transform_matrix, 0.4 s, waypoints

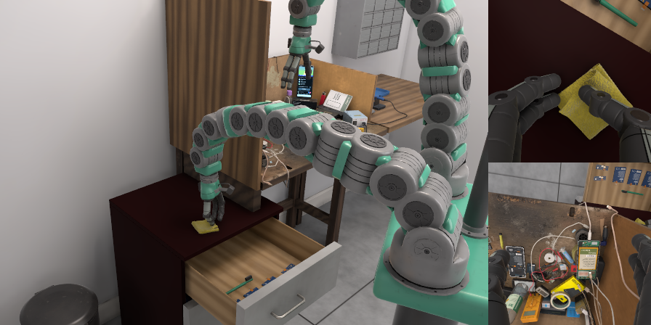R 538 -329 1086, 0 0 -100, 22 98 0, 126, tips 0 -75 146, 12 74 147, -12 74 147. L 710 -55 646, -12 -1 -99, -1 100 0, 19, tips 0 18 145, 12 -17 147, -12 -17 146. Camera 116 1184 1537, 33 -83 -44, -92 -39 4
right matrix: -0.975 0.222 0.000 0.538 0.222 0.975 0.000 -0.329 0.000 0.000 -1.000 1.086; gripper: 0.126; thumb: 0.000 -0.075 0.146; index: 0.012 0.074 0.147; middle: -0.012 0.074 0.147
left matrix: -0.992 -0.011 -0.125 0.710 -0.010 1.000 -0.006 -0.055 0.125 -0.004 -0.992 0.646; gripper: 0.019; thumb: 0.000 0.018 0.145; index: 0.012 -0.017 0.147; middle: -0.012 -0.017 0.146

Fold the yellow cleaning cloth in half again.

left matrix: -0.992 -0.025 -0.123 0.712 -0.024 1.000 -0.008 -0.054 0.123 -0.005 -0.992 0.639; gripper: 0.021; thumb: 0.000 0.020 0.145; index: 0.012 -0.019 0.146; middle: -0.012 -0.019 0.146
